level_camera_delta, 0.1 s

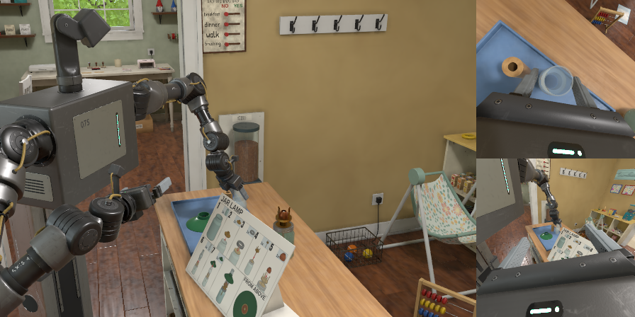R -233 471 1092, 24 7 97, 93 -31 -20, 110. L 2 814 1813, 41 83 37, 68 0 -74, 66. Camera 1712, 0 34 94, 100 1 0

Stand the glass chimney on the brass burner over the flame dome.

R500500500 L500500500500500500461
